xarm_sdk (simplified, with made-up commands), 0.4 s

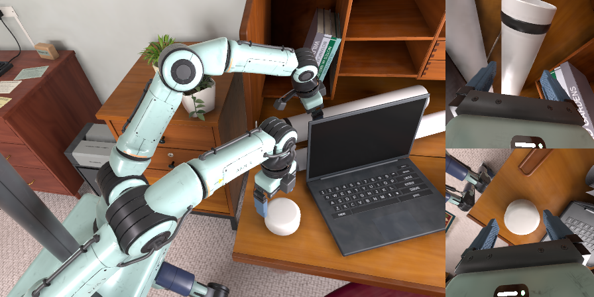R 285 281 83, 0 -1 -100, 46 89 0, 94. L 333 595 121, 14 35 -93, -53 82 23, 94. Camera 365 -129 726, -31 62 -73, 94 32 -12
right.set_servo_cartesian([285.4, 280.6, 83.4, -179.7, 0.1, 152.6])
right.set_gripper_position(850)
left.set_servo_cartesian([332.9, 594.9, 121.4, 165.9, 17.5, -151.6])
left.set_gripper_position(850)

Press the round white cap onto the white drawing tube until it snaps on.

right.set_servo_cartesian([284.4, 281.5, 61.3, -179.7, 0.1, 152.6])
left.set_servo_cartesian([338.2, 600.4, 90.8, 165.9, 17.5, -152.1])
